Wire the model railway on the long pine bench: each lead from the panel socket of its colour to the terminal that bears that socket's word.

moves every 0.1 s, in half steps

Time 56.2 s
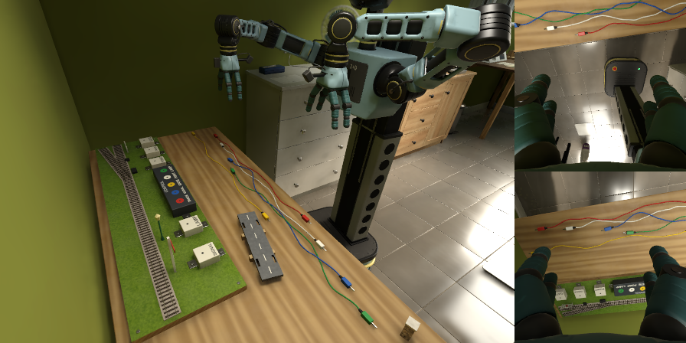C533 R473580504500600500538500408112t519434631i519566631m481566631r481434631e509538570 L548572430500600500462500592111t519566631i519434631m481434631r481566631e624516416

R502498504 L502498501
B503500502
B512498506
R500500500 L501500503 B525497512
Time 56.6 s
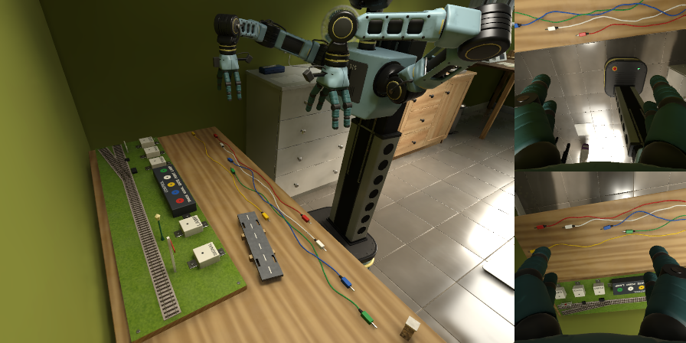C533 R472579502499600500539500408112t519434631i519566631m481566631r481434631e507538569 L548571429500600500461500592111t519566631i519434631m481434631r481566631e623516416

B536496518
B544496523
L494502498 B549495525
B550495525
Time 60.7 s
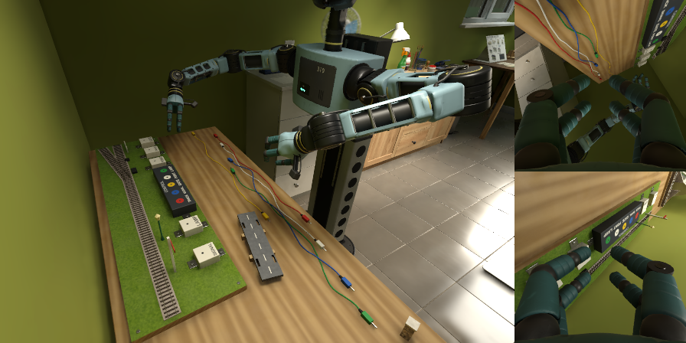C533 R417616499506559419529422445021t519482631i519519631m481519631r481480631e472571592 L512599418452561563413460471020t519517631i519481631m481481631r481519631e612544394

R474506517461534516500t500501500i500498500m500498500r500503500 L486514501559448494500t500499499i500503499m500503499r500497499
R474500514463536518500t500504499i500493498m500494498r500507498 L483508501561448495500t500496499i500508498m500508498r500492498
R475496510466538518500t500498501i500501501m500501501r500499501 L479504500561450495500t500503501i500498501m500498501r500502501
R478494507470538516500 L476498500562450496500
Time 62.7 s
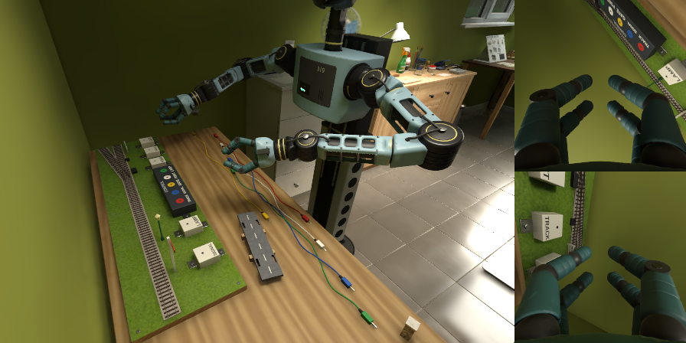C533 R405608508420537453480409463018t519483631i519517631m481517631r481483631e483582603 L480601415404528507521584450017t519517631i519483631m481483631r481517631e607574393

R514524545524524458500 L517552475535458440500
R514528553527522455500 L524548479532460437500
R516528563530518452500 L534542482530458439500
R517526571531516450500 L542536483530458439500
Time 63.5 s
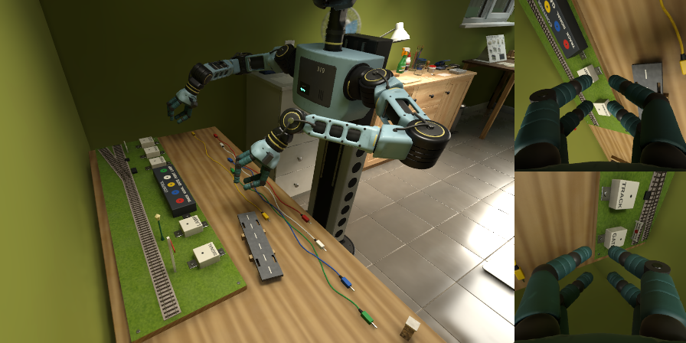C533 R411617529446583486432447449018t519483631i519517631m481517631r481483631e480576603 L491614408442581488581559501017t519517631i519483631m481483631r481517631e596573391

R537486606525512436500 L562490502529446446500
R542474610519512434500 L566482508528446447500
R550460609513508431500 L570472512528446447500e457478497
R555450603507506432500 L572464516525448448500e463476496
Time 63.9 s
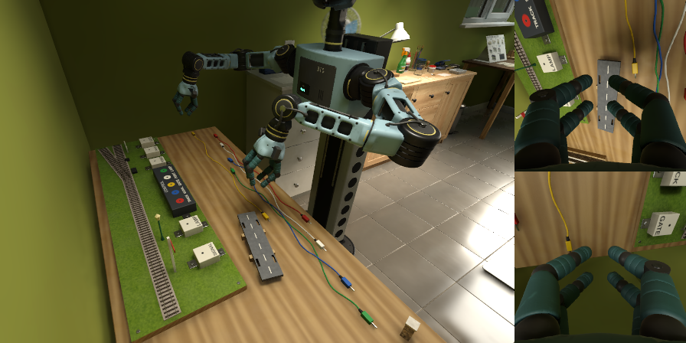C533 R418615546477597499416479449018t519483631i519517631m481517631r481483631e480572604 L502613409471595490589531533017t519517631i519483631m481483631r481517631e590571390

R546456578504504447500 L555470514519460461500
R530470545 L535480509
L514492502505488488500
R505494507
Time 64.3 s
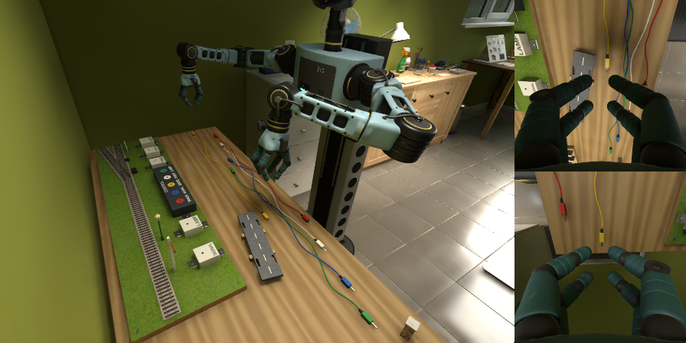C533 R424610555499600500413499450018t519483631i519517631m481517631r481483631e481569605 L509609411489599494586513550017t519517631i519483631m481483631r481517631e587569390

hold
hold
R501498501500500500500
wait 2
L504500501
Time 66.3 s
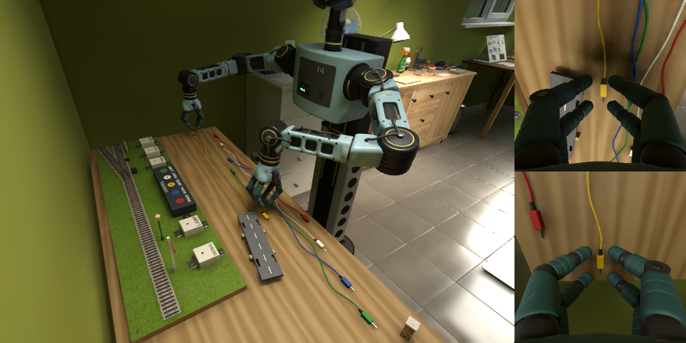C533 R424639553500600500413500450018t519483631i519517631m481517631r481483631e481577603 L506638414490599494585512551017t519517631i519483631m481483631r481517631e584579392

R501554501 L501554501
R501542501 L503542500
R503532500 L503534500e496506502
R503520500 L503524500
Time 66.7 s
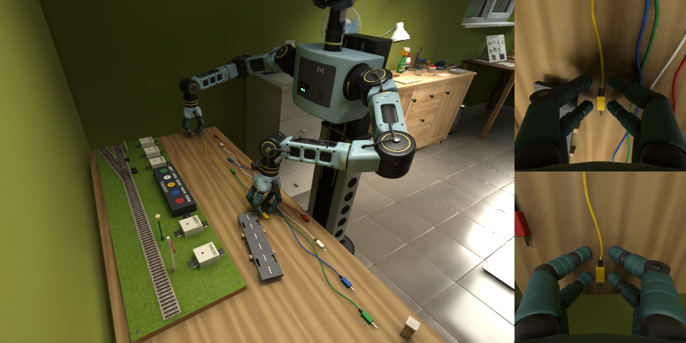C533 R424647553500600500413500450018t519483631i519517631m481517631r481483631e481579602 L506646415490599494585512550017t519517631i519483631m481483631r481517631e584582393

hold
R501504501
L503500500
hold
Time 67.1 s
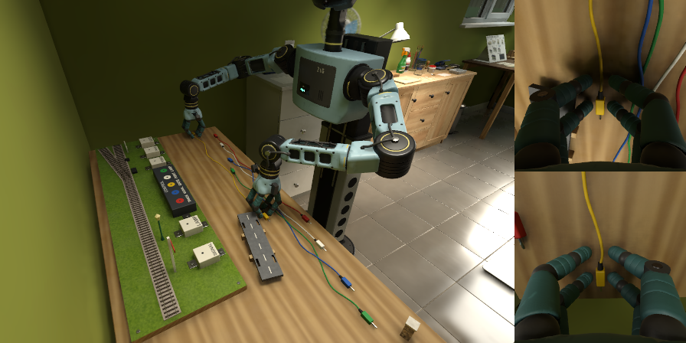C533 R424648553500600500413500450018t519483631i519517631m481517631r481483631e481580602 L506648415489599494585513550017t519517631i519483631m481483631r481517631e583582393

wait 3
R504498501
Rt500501499
Lr500501500
hold
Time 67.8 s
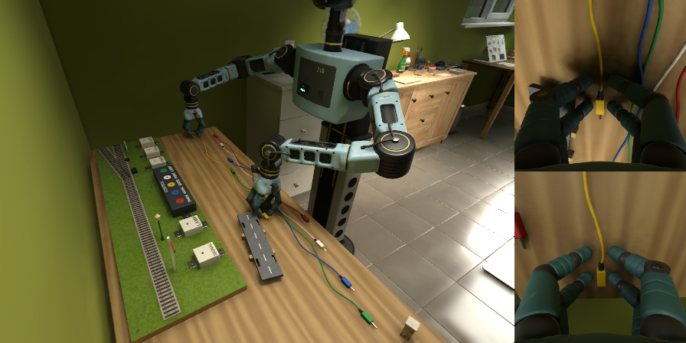C533 R424648553500600500413500450018t519483631i519517631m481517631r481483631e481579602 L506648414489599494585513550017t519517631i519483631m481483631r481517631e583582393

Rt500499500
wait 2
L507502504508500488500
L512504505514498478500
L512504505513498479500
L507502504
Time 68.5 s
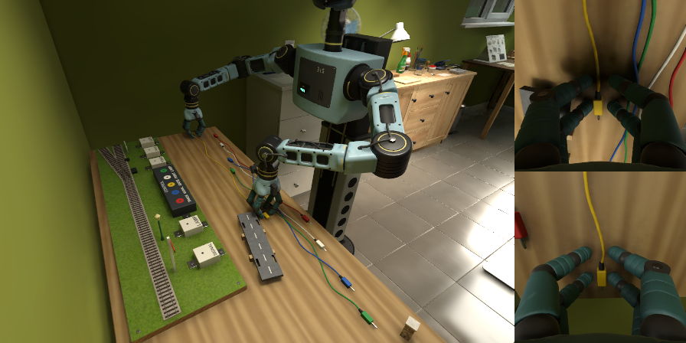C533 R424648553500600500413500450018t519483631i519517631m481517631r481483631e481579602 L507648415497600499586503551017t519517631i519483631m481483631r481517631e581582394

L504500501502500494500
hold
hold
hold
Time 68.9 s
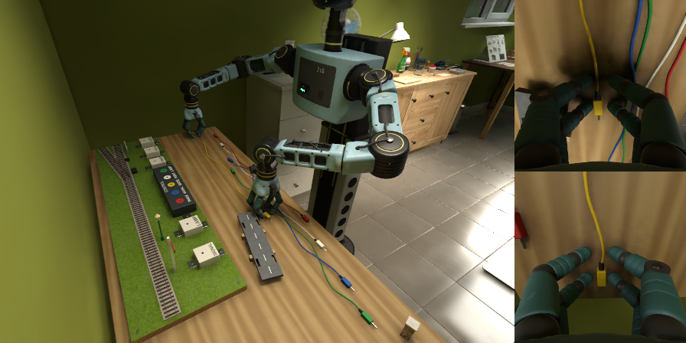C533 R424648553500600500413500450018t519483631i519517631m481517631r481483631e481579602 L507648415500600500586500551017t519517631i519483631m481483631r481517631e580582394

R501498499t500504501i500495500m500495500r500505500 L500500500t500496500i500505500m500505500r500495500
R500498497 L499500499
Rt500505500i500494500m500494500r500506500 Lt500496500i500505500m500505500
Rt500506500i500494500m500494500r500506500 Lt500496500i500505500m500505500r500495500
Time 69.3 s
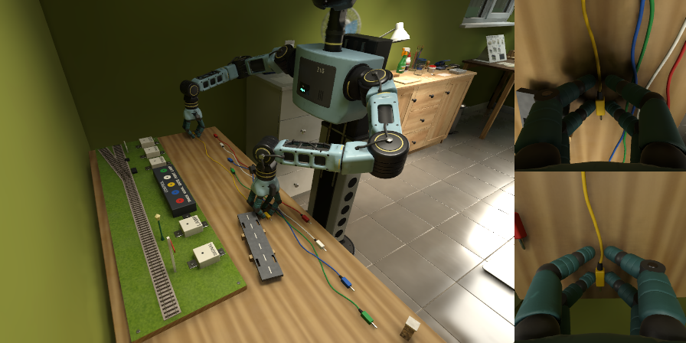C533 R424648553500600500413500450008t519487631i519512631m481513632r481487632e481580602 L507648415500600500586500551009t519513631i519488631m481487631r481514631e580582394

Rt500506500i500494500m500499500r500501500 Lt500496500i500505500m500501500r500500501
Rt500506500i500494500 Lt500496500i500505500r500501500
Rt500506500i500494500m500500499 Lt500496500i500505500r500501499
Rt500506500i500494500 Lt500496500i500505500
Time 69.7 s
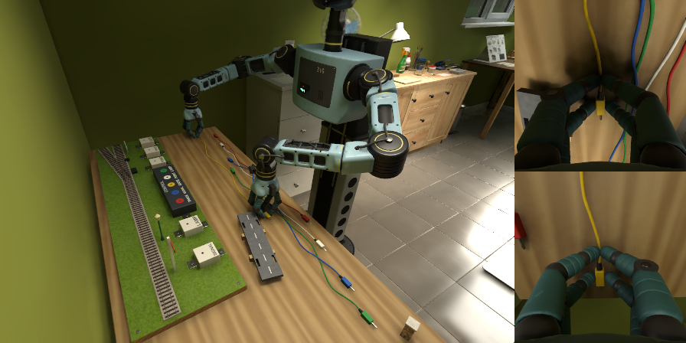C533 R424648552500600500413500450000t519493632i519507632m481513632r481486632e481580602 L507648415500600500586500551000t519508631i519493631m481487631r481514631e580582394

Rt500507499i500493499 Lt500496500i500505500
Rt500510495i500486493m500486495r500514494 Lt500495500i500506500
Rt500522486i500468478m500468482r500532481 Lt500494499i500507499
Rt500531477i500456462m500457467r500544467 Lt500493499
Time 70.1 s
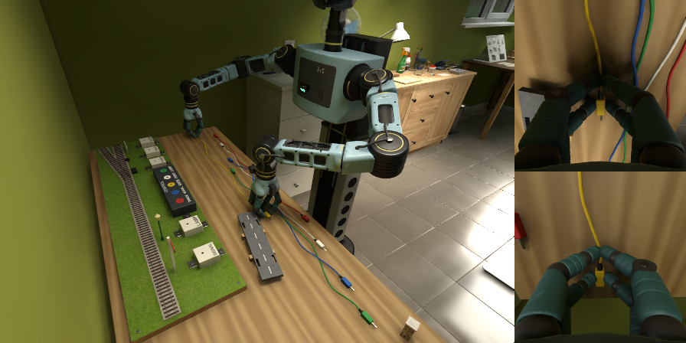C533 R424648553500600500413500450000t519495631i519506632m481510631r481489631e481580602 L507648415499600500586501551000t519507633i519493633m481487631r481514631e580582394

Rt500533475i500455458m500456463r500545463 Lt500490495i500515492m500513495r500488496
Rt500531477 Lt500478486i500532478m500531482r500470484
Ri500456459 Lt500468476i500545460m500542467r500458469
Lt500468476i500546458m500543465r500458467
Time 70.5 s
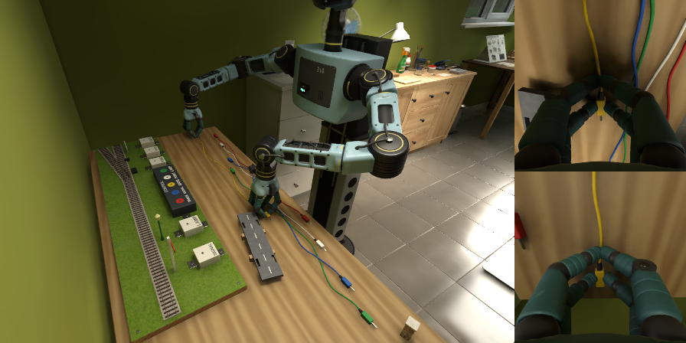C533 R424648553500600500413500450000t519496631i519506632m481510631r481489631e481580602 L507648415499600500586501551000t519504631i519495632m481490631r481511630e580582394

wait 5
Rr500544464
hold
hold
Lt500470478
hold
hold
hold
R503482500 L501484501
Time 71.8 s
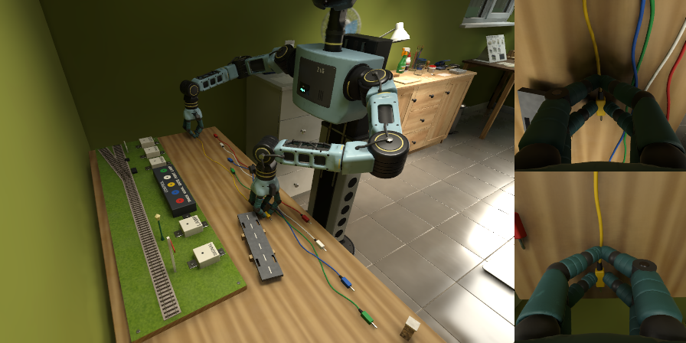C533 R424648553500600500413500450000t519497631i519506632m481510631r481489631e481580602 L507648415500600500586501551000t519504630i519495632m481490631r481511630e580582394

R504458498499500501500 L501460501501502501500
R505420497492496509500 L500420503505504512500
R507390495484494518500 L502390504510510528500
R508368497470494527500 L504368504517514544500
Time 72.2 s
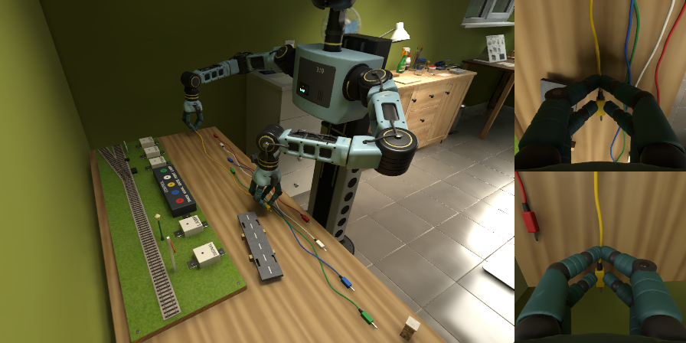C533 R424636552494600495415493448000t519497630i519506632m481510631r481489631e483575605 L506636416492600503587506549000t519504630i519495632m481490631r481511630e583579392

R511360497461496532500 L506360505523518558500
R511366497448502531500 L504366504529518563500
R511378497439510526500 L504378504534518567500
R507396495432518520500 L499396501536516564500
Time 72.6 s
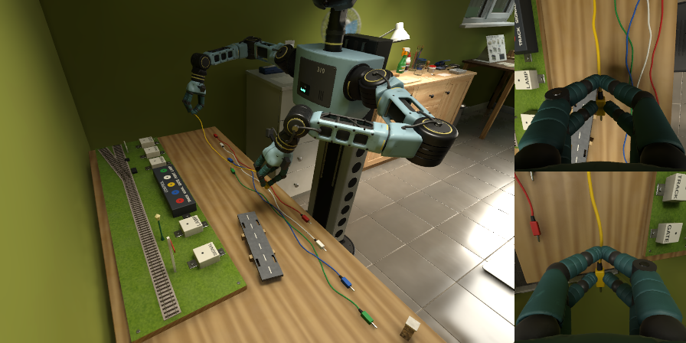C533 R425616551478593470417466455000t519497630i519506632m481510631r481489631e493559616 L506616417461590520586527543000t519504630i519495632m481490631r481511630e600571391

R500414494429526514500 L494414500539512562500
R491430492426532511500 L486430498537506557500
R484444491427538510500 L478442494537500555500
R477454487430544507500 L470454489534492552500
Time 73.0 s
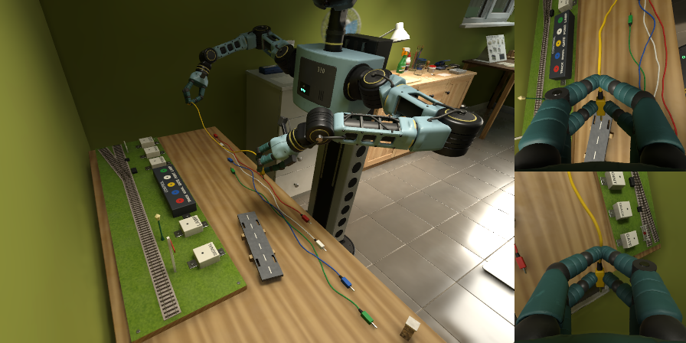C533 R424605548465574442415449486000t519497630i519506632m481510631r481489631e504547621 L503605418438569538577543547000t519504630i519495632m481490631r481511630e613566393

R469462483434548505500 L464462486531486552500
R462468477436550502500 L455470481530478551500
R452472470439552502500 L445474480528472549500
R438478461439554502500 L429480474528462549500
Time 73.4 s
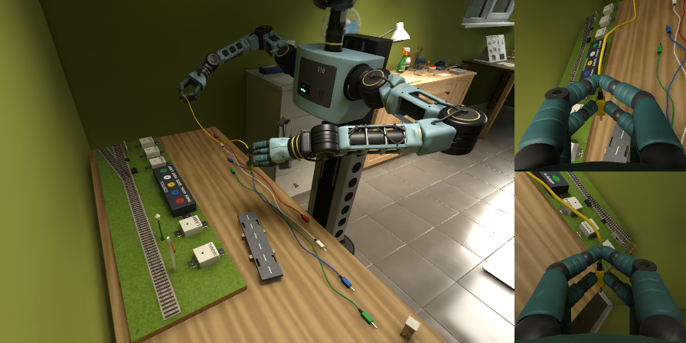C533 R417599544447551432418449526000t519497630i519506632m481510631r481489631e507548623 L495599415419543540558552562000t519504630i519495632m481490631r481511630e616565394

R428482452441554501500 L415484472528454547500
R420486445439550499500 L408490471531448544500
R422492444438546498500 L408492471533444541500
R425496449437544495500 L414496477542444537500e439590505
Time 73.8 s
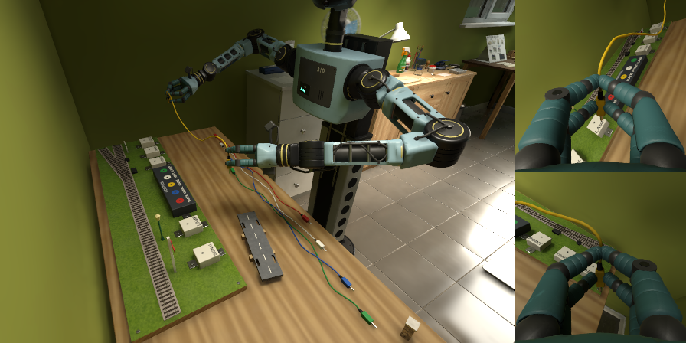C533 R404597536430530435429464561000t519497630i519506632m481510631r481489631e498552619 L481597410404517521527550583000t519504630i519495632m481490631r481511630e610573393

R432498456437542492500 L419498479547444534500e436602515
R432500459436540488500 L422498479550444531500
R431500457436536488500 L421500478550444528500
R419502449447526493500 L409500475545440521500
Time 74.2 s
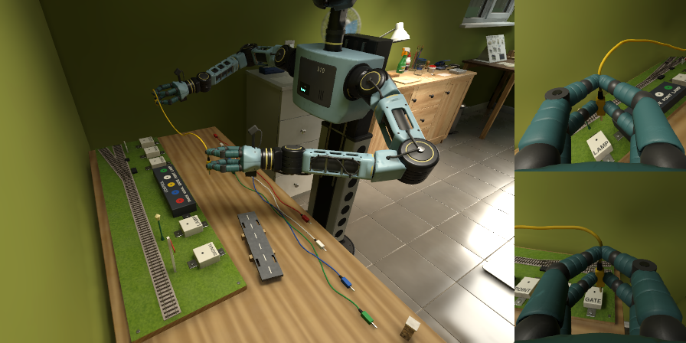C533 R392596529418513444443492582000t519497630i519506632m481510631r481489631e490567614 L468596406400499494494528596000t519504630i519495632m481490631r481511630e600588396

R410504441463516499500 L395502476541434515500
R406510437479508503500 L380506487537430504500
R409516437490504505500 L373510507534432495500
R429524447 L377518545529444488500
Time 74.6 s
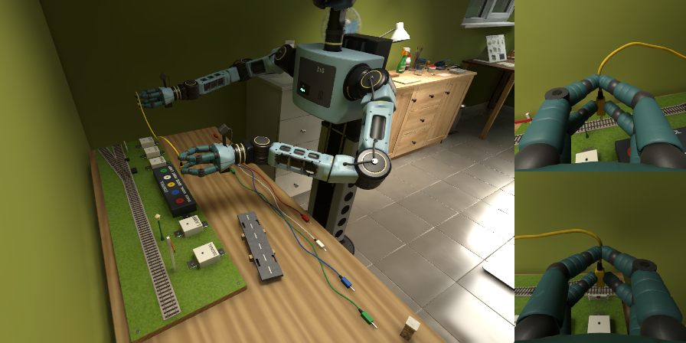C533 R377598521415506447447502585000t519497630i519506632m481510631r481489631e482583602 L449598402409501459459509591000t519504630i519495632m481490631r481511630e577599403

R451530462500502500500 L387522582523460486500
R480540480504502496500 L407530613518478486500
R498548493507502493500 L425538626512492487500
R510566501506502490500 L439554625509500490500
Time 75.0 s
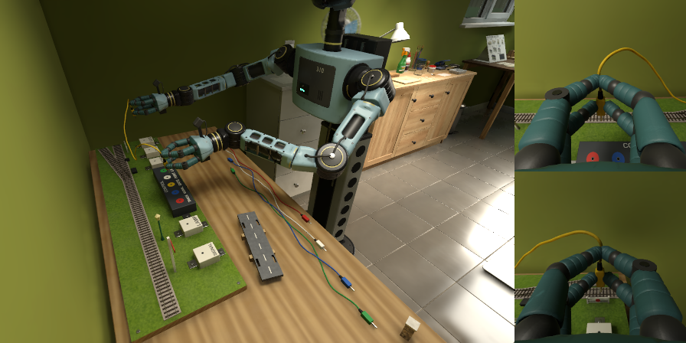C533 R373605518415509448448502585000t519497630i519506632m481510631r481489631e479588594 L435604418416513448448504585000t519504630i519495632m481490631r481511630e555603419

R513580504506502490500 L451572612506502490500e437508583
R511586502505502491500 L463580587e454508569
R509582502504500493500 L474576562e469508558
R508568500 L485564541501502499500e483508541
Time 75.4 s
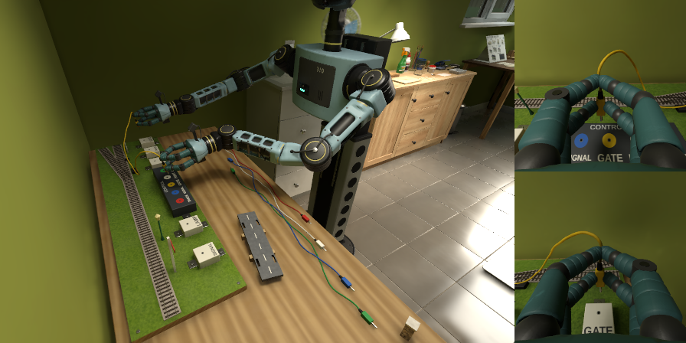C533 R374618518415514449449502586000t519497630i519506632m481510631r481489631e480593592 L428616431416517448448504586000t519504630i519495632m481490631r481511630e547605430

R507552501 L494550524e490506529
R507532501 L498532514
hold
R504506501
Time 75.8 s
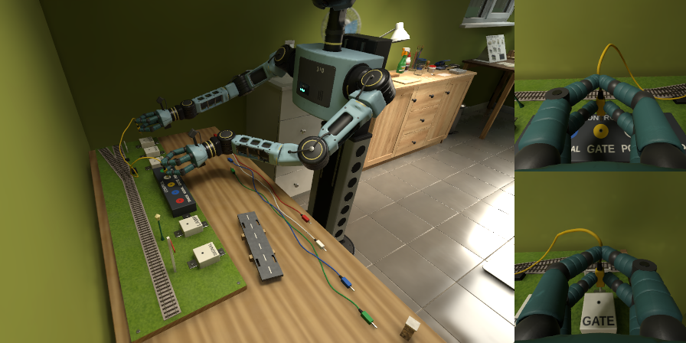C533 R375623518415515449448503586000t519497630i519506632m481510631r481489631e483598590 L427621434416517449449504586000t519504630i519495632m481490631r481511630e545605434

hold
hold
L504498498
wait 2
R504496498
R504494498
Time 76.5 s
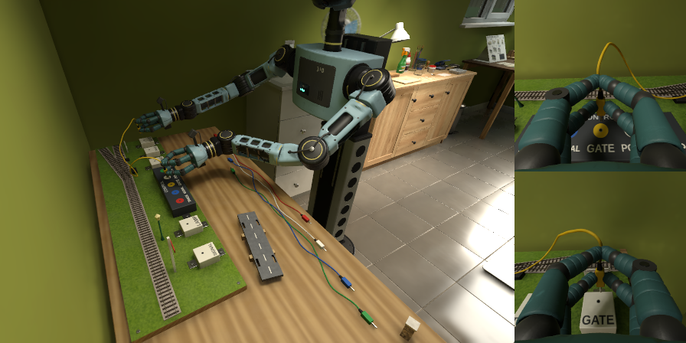C533 R375624518415515449449503586000t519497630i519506632m481510631r481489631e483598590 L428621434416517449449504586000t519504630i519495632m481490631r481511630e546605434

hold
hold
hold
R508510497 L507512501499500504500
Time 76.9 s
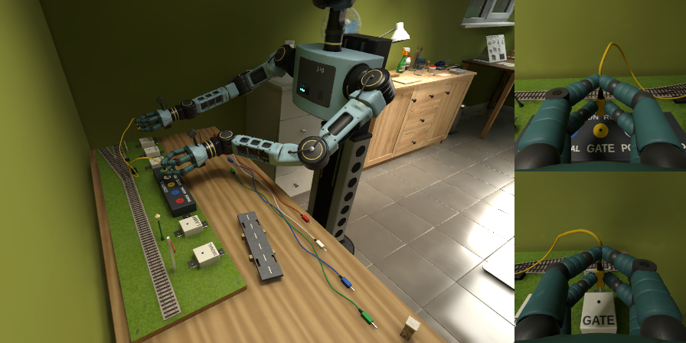C533 R375623518415515449449503586000t519497630i519506632m481510631r481489631e483598590 L428621434416517449449504586000t519504630i519495632m481490631r481511630e546605434

R511524494500502503500 L510524501496502507500
R511532494 L510532501495502506500
R508532497 L508532500
R507526498 L507526501
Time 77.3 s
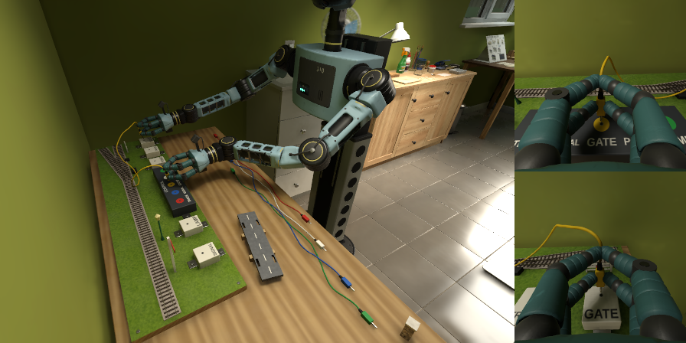C533 R376628517415514449449502586000t519497630i519506632m481510631r481489631e485603587 L429626434415514449450505586000t519504630i519495632m481490631r481511630e547607435

R506522500 L504522501
R504514501
L503506500
hold
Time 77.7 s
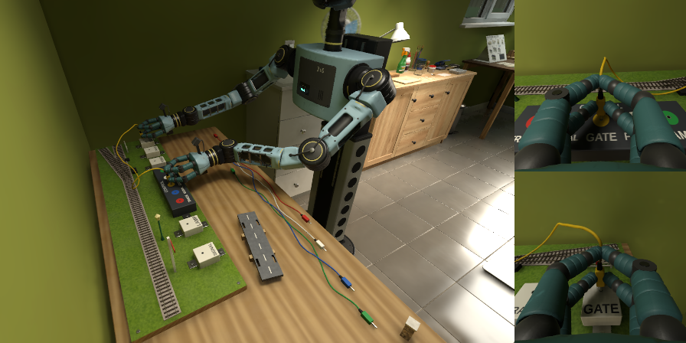C533 R376630518415514449449502586000t519497630i519506632m481510631r481489631e487606585 L429628434415513449450505586000t519504630i519495632m481491631r481512630e547607436

hold
L503502500
hold
hold
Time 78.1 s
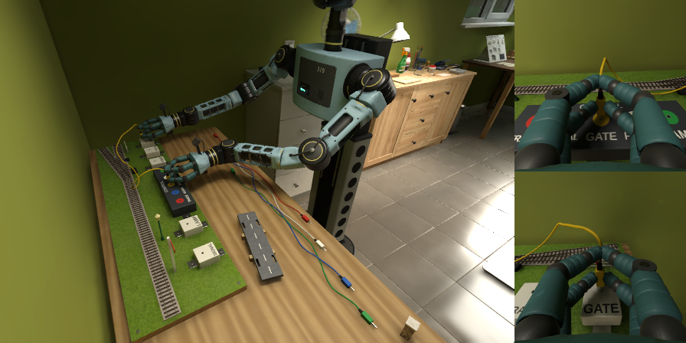C533 R376630518415514450449502586000t519497630i519506632m481510631r481489631e487606585 L429628434415513449450505586000t519504630i519495632m481490631r481512630e547607436

R504510501 L504508501
R507516501 L507514501
R509522502 L509520502
R507528501 L509524502
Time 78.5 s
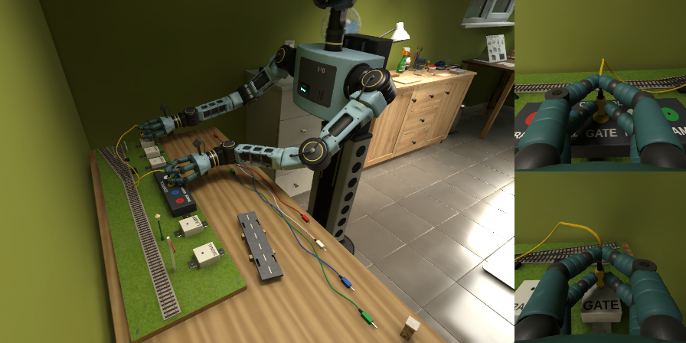C533 R377631518415513450449502586000t519497630i519506632m481510631r481489631e488608584 L429629434415513450450505586000t519504630i519495632m481491631r481512630e547608436

R504530501 L504526501
R501532499 L503528500
R501530499 L501528499
hold
